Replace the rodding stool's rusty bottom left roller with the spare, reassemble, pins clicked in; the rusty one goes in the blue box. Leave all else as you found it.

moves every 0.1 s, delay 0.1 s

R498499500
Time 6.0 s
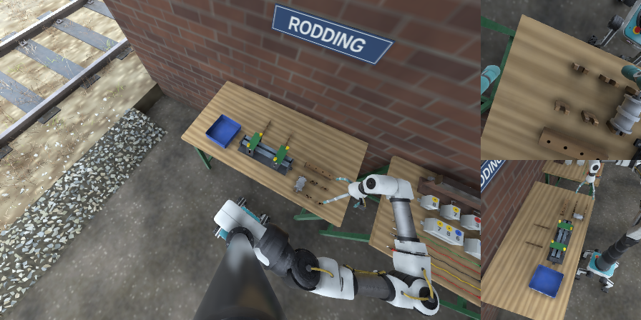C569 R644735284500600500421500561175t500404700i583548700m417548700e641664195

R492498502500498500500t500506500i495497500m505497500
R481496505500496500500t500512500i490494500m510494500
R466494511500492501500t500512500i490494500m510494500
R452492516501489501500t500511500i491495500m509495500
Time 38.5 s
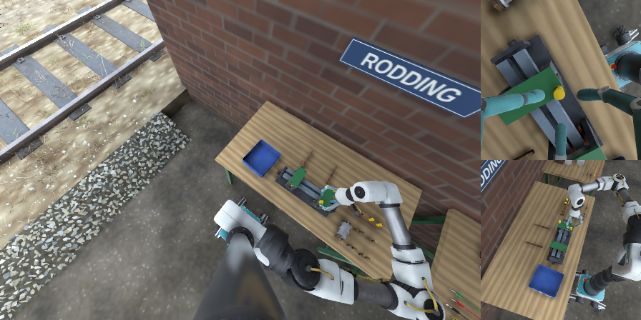C569 R620730276494600501401494514047t500470699i526515699m474515699e640663189

R498531499t500498501i503502501m497502501
R498524500
R498516500t500497501
R498508500
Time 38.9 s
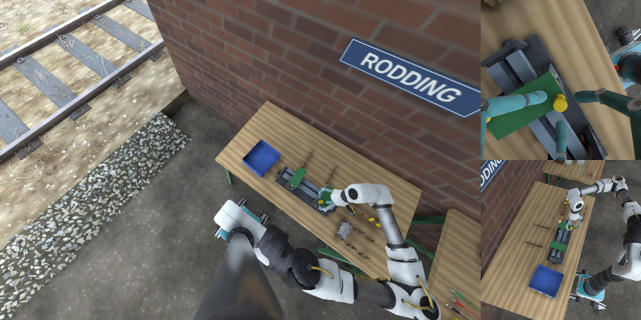C569 R620740276493600501401493513046t500470700i525514699m475515699e639665189

hold
hold
hold
Rt500514500i489494500m510494500
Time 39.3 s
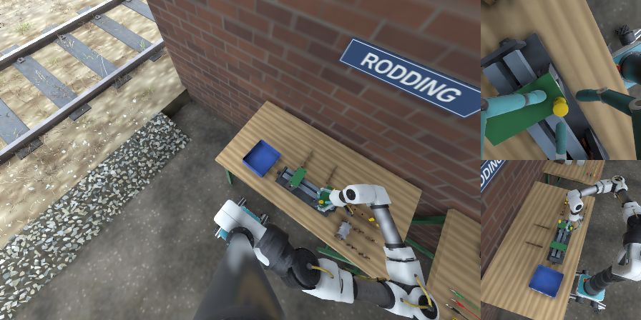C569 R620741276494600501401494513046t500471700i526515699m474515700e639665188

Rt500519500i483490500m518490500
Rt500516500i483490500m517490500
hold
Rt500504500
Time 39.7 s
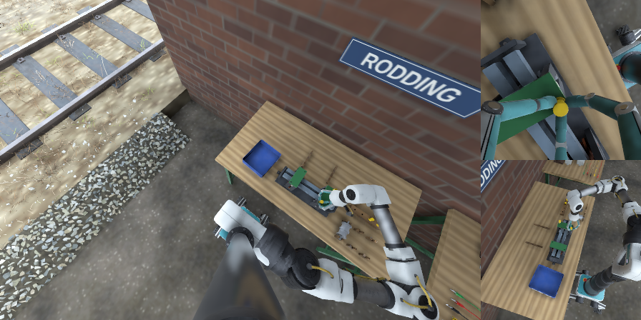C569 R620741276494600501401494513011t500487701i510506700m490506701e639665188

Rt500505499i495497499m505496499
Rt500507498i492496498m507495497
Rt500508496i490494497m509494496
Rt500509496i488493496m511492495
Rt500510495i487492494m513492494
Rt500511495i486492493m514491493
hold
R499498500
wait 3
R499497500
hold
hold
R499493500
R499488500
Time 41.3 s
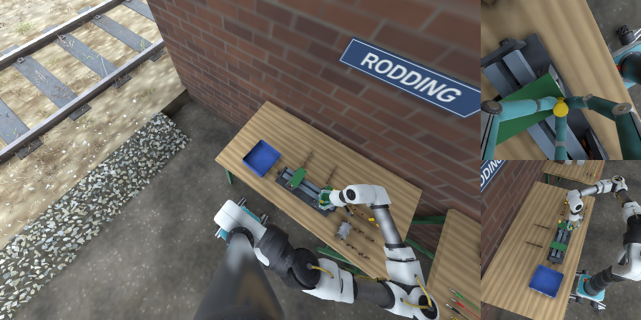C569 R620741276493600501401493513009t500488698i509505700m491505700e639665188

R499483500
R499478500
R498474500
R500473500t500502502i498498500m503498500
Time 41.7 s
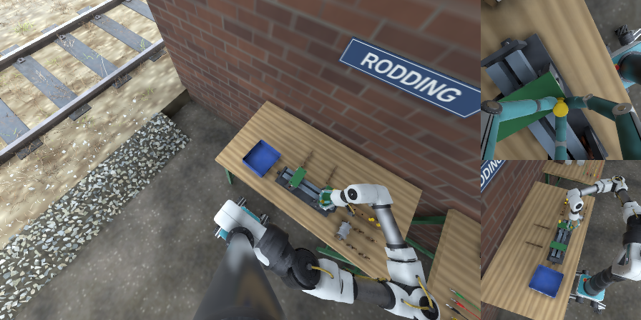C569 R620737276494600501401493514009t500488698i509505700m491505699e639664188

R510478497t500502503i497497500m504497500
R524486495t500503503i495496499m506497499
R540499491t500506501i493495498m508495498
R553512488t500508497i491494496m510494496
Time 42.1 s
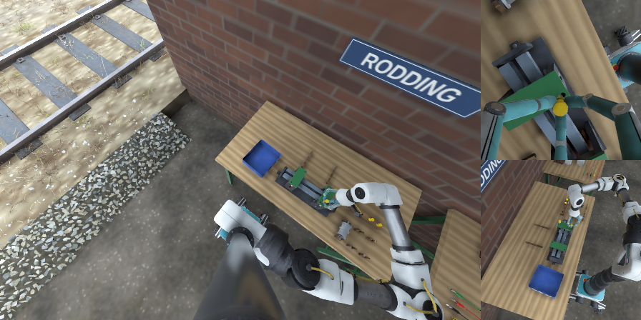C569 R625730275494600501401494513011t500487702i510505701m491506701e639662186

R561521486t500509494i489494495m511493495
R564525485
R565525485
R564525485t500502499i497499499m502498499
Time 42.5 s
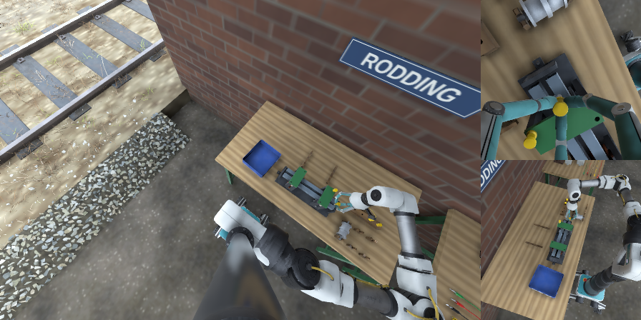C569 R645737271493600501401493513009t500488700i509505700m491505700e638663182

R564525486t500504499i495499498m503497498e500502501
R564525486t500505499i493498498m504497497
R564525486t500507498i491497497m507495496
R564525486t500509498i490495497m509494496
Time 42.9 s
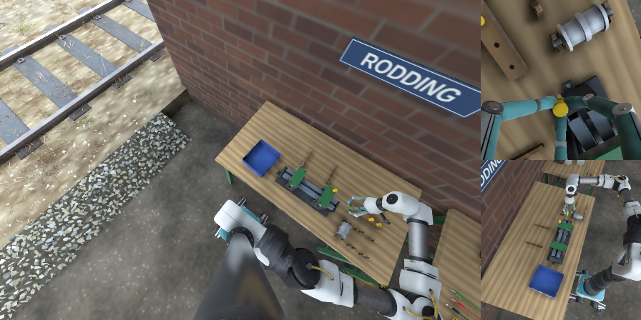C569 R670747266493600501401493513010t500488700i509506700m490506700e638664184

R562525486t500509497i490493496m512493495
R559524486
R549519489
R537514491t500501499i499498499m503498500
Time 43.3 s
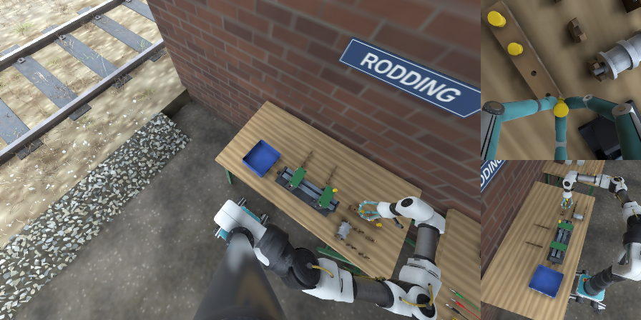C569 R690756261492600501401492513009t500488700i509506700m490506699e639668192

R522507495i498496499m505497501
Rt500503499i496495498m507496500
Rt500505499i494494498m509495499
Rt500508499i491494497m510494497
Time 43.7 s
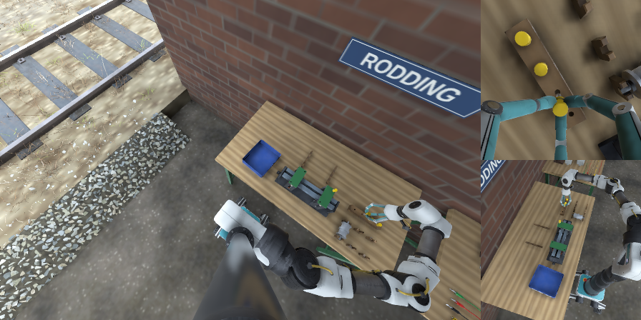C569 R696758260493600501401493513010t500487700i510504700m492505701e640669195

R498498500500500499500t500510498i488495496m510494495
hold
hold
R497504501
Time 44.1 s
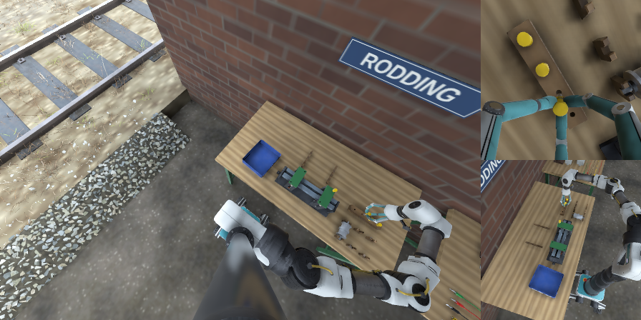C569 R696758260494600501401494513009t500488701i510505700m492506701e640669195

R497510502
R497515502
R498516501
R498519500
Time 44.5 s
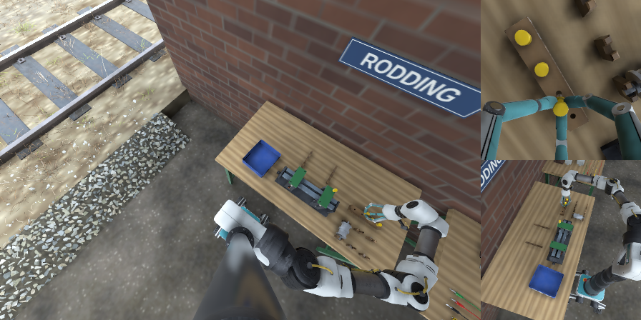C569 R696763261494600501401494513009t500488701i510505700m492506701e640671196

R498520500501500499500
R498515500
hold
Rt500502498i496499499m501497498
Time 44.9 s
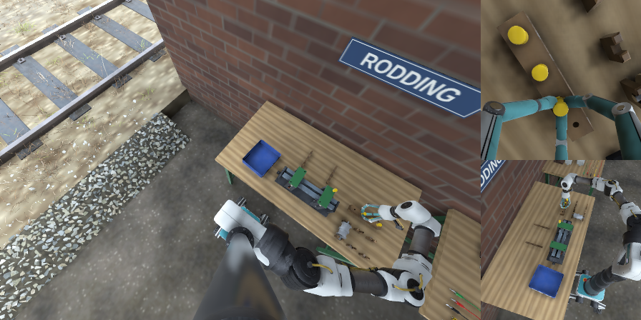C569 R696768261494600501401494513009t500488701i510505700m492506701e639673196

Rt500503497i494498498m502496497
Rt500505497i492497497m503495496
Rt500507497i491496496m506494495
Rt500509497i490495495m508494495
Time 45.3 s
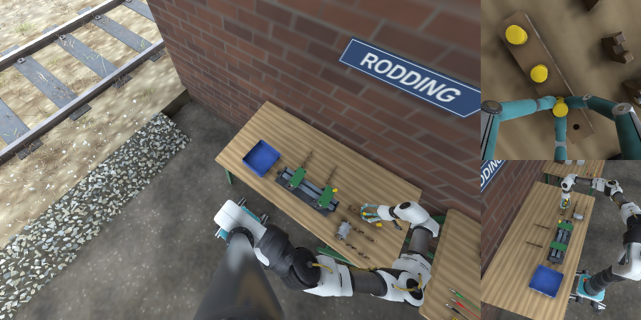C569 R696769261495600501401494513010t500487699i509506700m490505699e639673196

Rt500507498i492496497m507496497
Rt500502500i498498500m503499500
Rt500499500i501500501m500500501
Rt500498500i501500500m499501500
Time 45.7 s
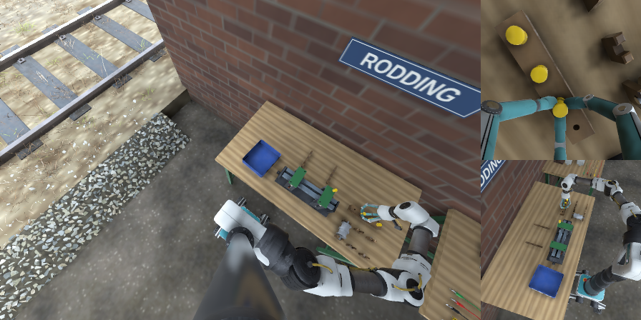C569 R696769261495600501401494513011t500487699i509506700m490505699e639673196

Rt500498500i502501500m498501500
Rt500497500i502501500m497501500
Rt500495500i506503500m495503500
Rt500489500i511506500m491506500
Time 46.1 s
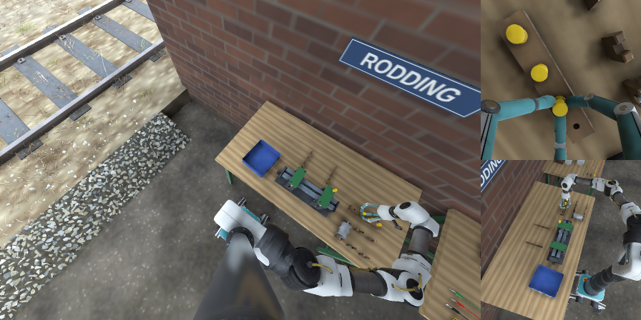C569 R696768261495600502401494513017t500484699i511507700m487506700e639673196

Rt500485500i515508499m487508500
Rm489507500
Rt500495500
Rt500499500
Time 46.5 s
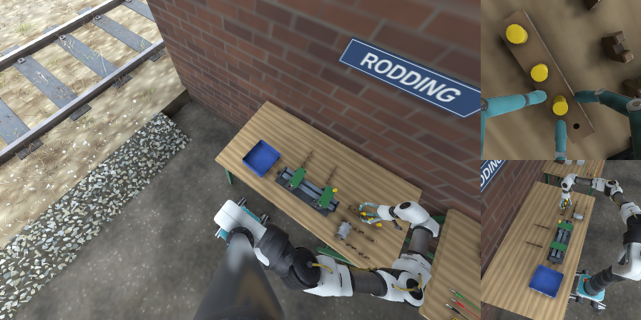C569 R696768261495600502401494513048t500468699i526515699m474515700e639673196

R498496500
R498486500
R498473500
R495459502500500500500
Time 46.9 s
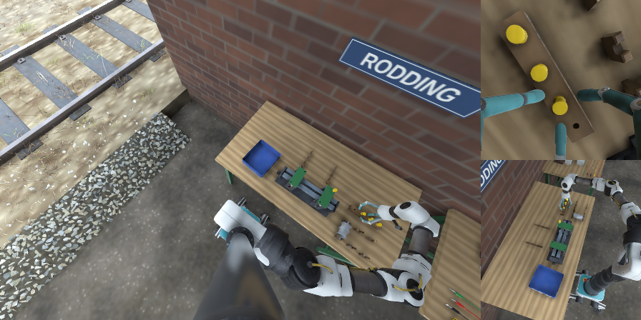C569 R696767261495600502401494513050t500468699i527516699m473515700e639672195

R490451505
R475453515
R460459524
R448466531
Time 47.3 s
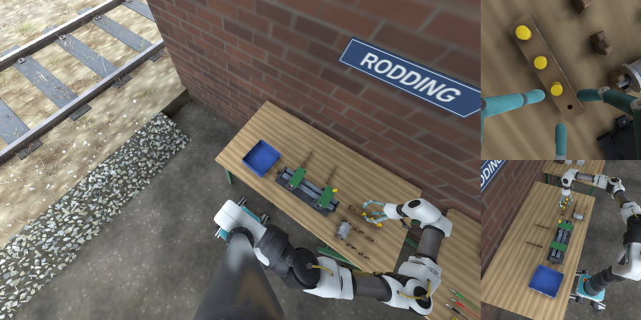C569 R690751265495600502401495513050t500468699i527516699m473515700e639667192

R443470534
R442471535499500501500e502493506
R442472535
R442472535
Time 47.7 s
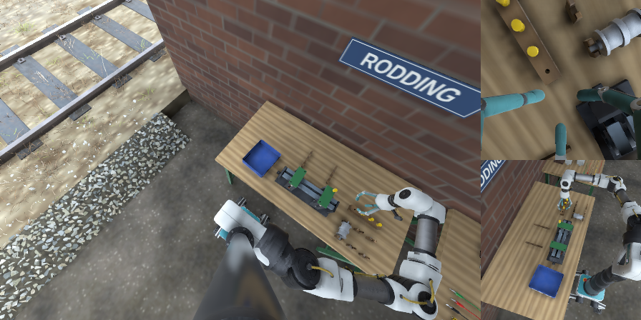C569 R674742275495600501401495513050t500468699i527516699m473515700e640664193

R442473535
R443473534
R446474532
R454478527
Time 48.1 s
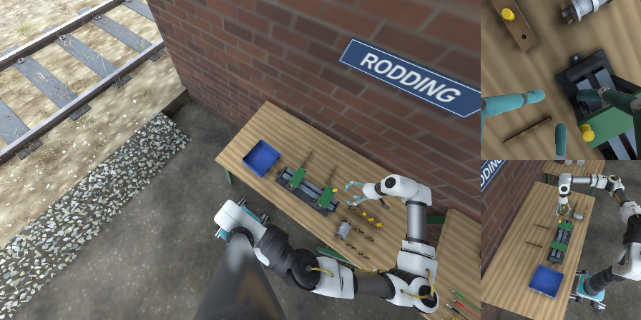C569 R655734286495600501401495513050t500468699i527516699m473515700e641664200

R464482520
R478489512
hold
hold
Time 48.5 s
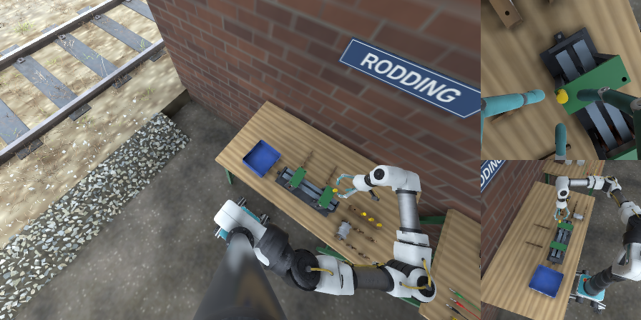C569 R644729293494600501401494513050t500468699i527516699m473515700e642664204

R498498500
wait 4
R498500500
hold
hold
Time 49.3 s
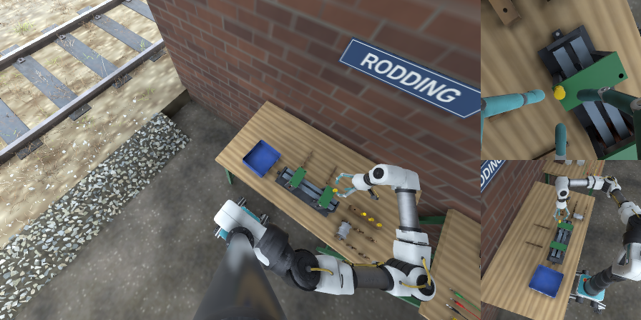C569 R644728293494600501401494513050t500468699i527516699m473515700e642664204

hold
hold
R498510499t500503499i496498499m504498499
R498522499t500512497i484491496m516491496
R498530498t500504499i495497499m506497499
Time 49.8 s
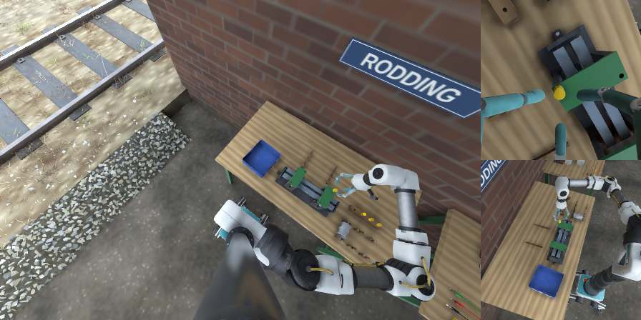C569 R644730293494600501401494513046t500470699i525515699m475514699e642665204

R499531499t500498501i504502501m497502501
R499524499
R498517500i506503502
R498508500
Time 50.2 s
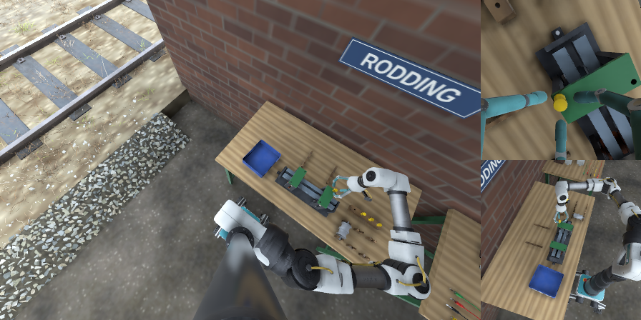C569 R644740293494600501401494513045t500471699i525514699m476514699e642668203

hold
hold
hold
Rt500511500i489494499m510494500
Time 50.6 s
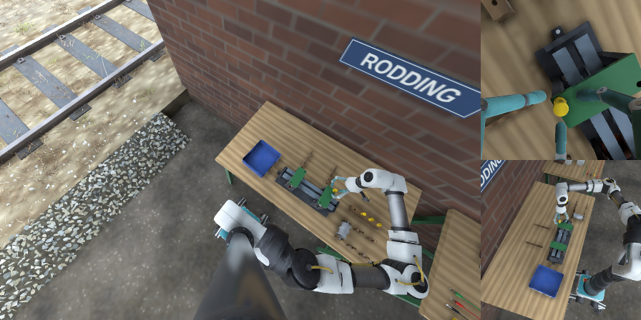C569 R644742293494600501401494513046t500471699i526515700m475515699e642668204

Rt500518501i482490500m517490501
Rt500516500i483491500m516491500
hold
Rt500503500i496498500
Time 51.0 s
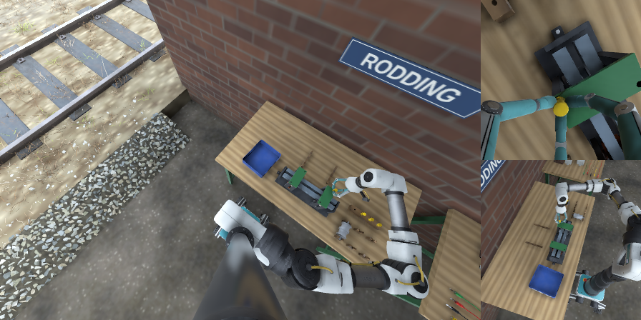C569 R644742293494600501401494513011t500487700i510506701m490506700e642668204

Rt500505500i494496499m505497499
Rt500507499i492495497m507496498
Rt500508497i490493496m510494497
Rt500509497i489492495m511493497
Rt500510496i487491494m513492496
Rt500511495i486490492m514492494
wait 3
R498494500
R499489500
R499485500
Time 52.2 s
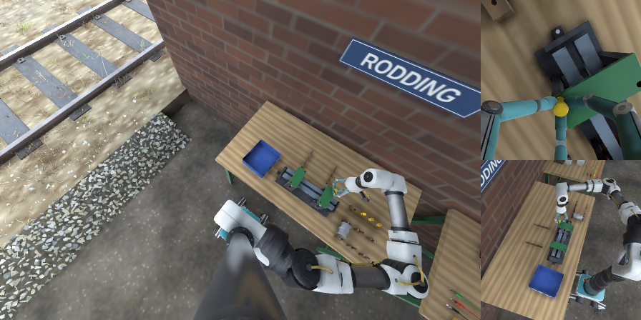C569 R644742293494600501401494513009t500488699i509505699m491505700e641668203

R498479500
R498473499t500501500i497499500m501499499
R500471498t500502501i496498500m502498498e502487498
R508480494t500503501i494497500m504497498e501490495
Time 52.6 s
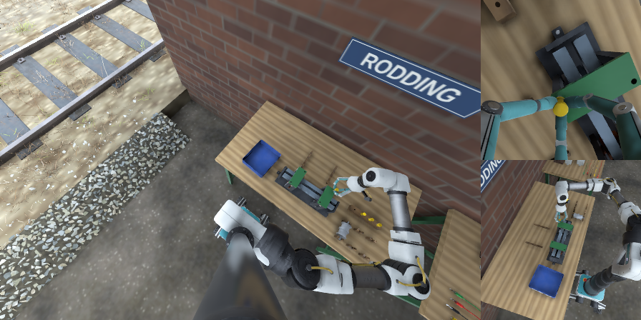C569 R644734293494600501401494513011t500487700i510506700m490506700e642666203

R518491488t500506500i492496499m506496497
R531506481t500508499i490494498m508495497
R541520474t500509497i489493495m510494496
R548531470
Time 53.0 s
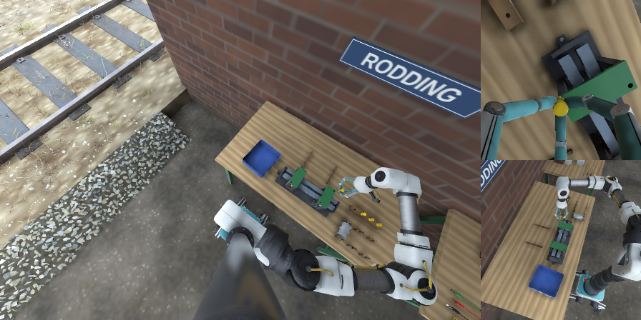C569 R651733289494600501401494513010t500488701i509506702m490505700e642664199

R550535469
R550536469
R549535469
R548535469
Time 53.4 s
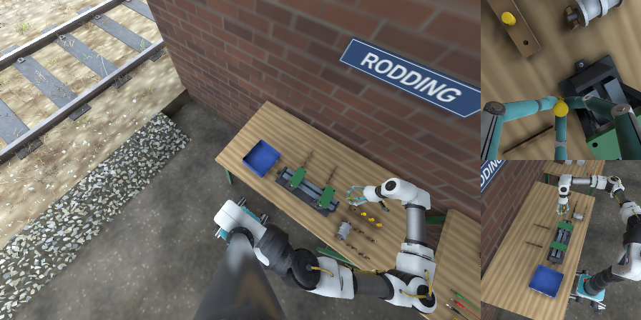C569 R668745279493600501401493513009t500488701i509506701m490505700e640666195

R546533471
R539527475
R529520481
R517511489
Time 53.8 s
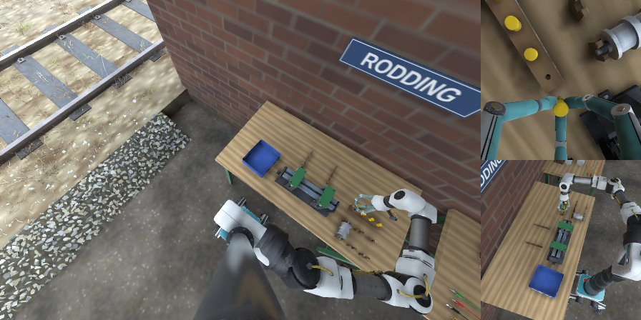C569 R683756270493600501401493513009t500488701i509506701m490505700e640669194

R507504495
hold
hold
hold
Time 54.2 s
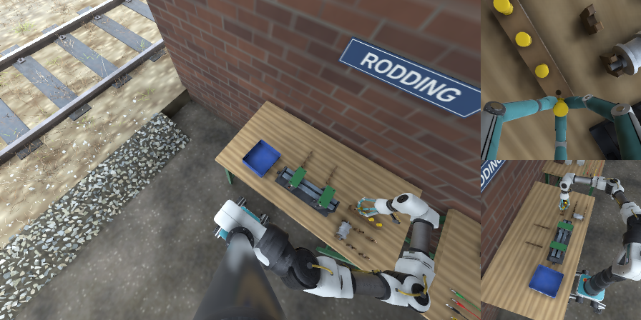C569 R686758268494600501401494513009t500488701i509506701m490505700e640670195

R498504500
R498510500
R498515500
R498516500
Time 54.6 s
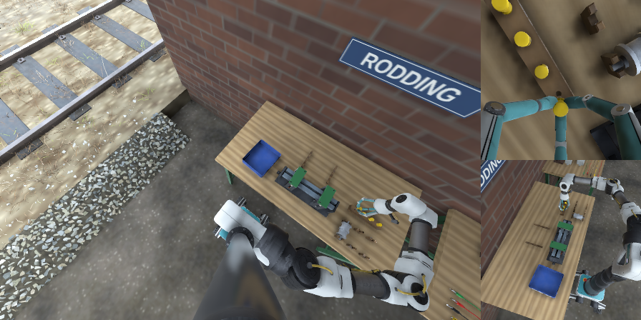C569 R686761268494600501401494513009t500488701i509506701m490505700e640671195

R498518500
R498521499t500501499i499498499m503499500
R498520499t500502497i498497498m504498500
Rt500504497i497496498m505498501
